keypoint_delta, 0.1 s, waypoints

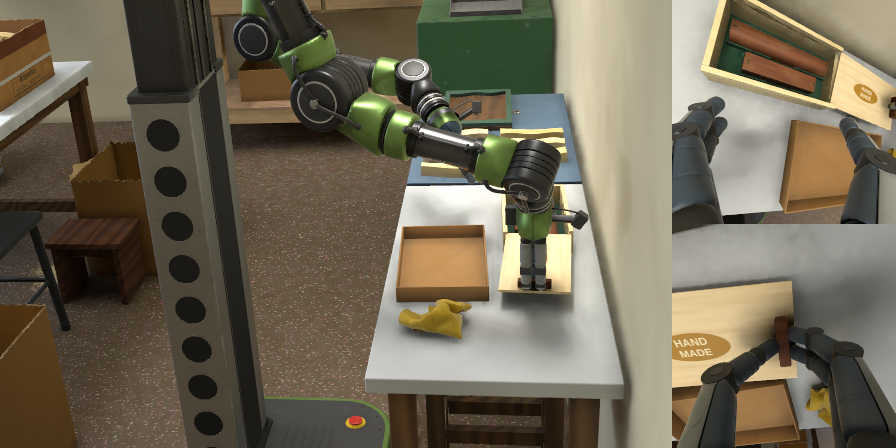R 275 773 1411, 1 100 0, -22 0 -97, 7, tips 0 -12 144, 12 11 146, -12 11 146. L 226 717 1743, 50 81 -30, -3 -33 -94, 121, tips 0 70 146, 12 -69 147, -12 -69 147. Base. Camera 826, -3 42 91, 100 7 0

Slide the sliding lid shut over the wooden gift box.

R502498502497500495500500508t500527485i500478489m500479490 L501500500498499496499502504t500500500i500500500m500500499 B500500500
